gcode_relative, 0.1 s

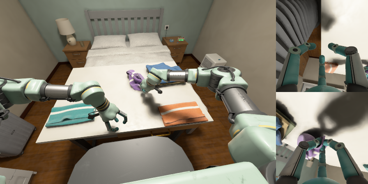R 617 -131 877, 45 14 -88, -35 94 -3, 0, tips 0 -8 148, 3 8 146, -6 5 148. L 355 55 915, -14 -31 -94, 84 47 -28, 39, tips 0 28 146, 24 -14 146, -24 -14 146. Base. Head -8 48. Camera 105 -12 1432, 66 -9 -75, -14 -99 0

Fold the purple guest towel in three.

T1 G91 G1 X0.2 Y0.3 Z7.0 A-0.4 B0.6 C0.6 S42.5
T2 G91 G1 X0.0 Y0.0 Z0.0 A0.0 B0.0 C0.0 S38.9
